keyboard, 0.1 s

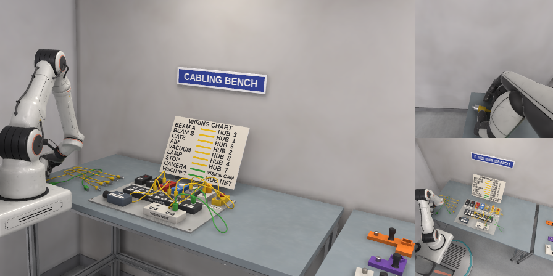R -781 669 1776, -36 86 -35, -70 0 72, 13, tips 24 42 155, 24 91 157, 9 62 105, -14 59 92, -30 54 83. Base. Camera 671, 1 22 97, 100 -6 0

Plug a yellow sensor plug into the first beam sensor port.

> r1 x1 ring 0 -1 1
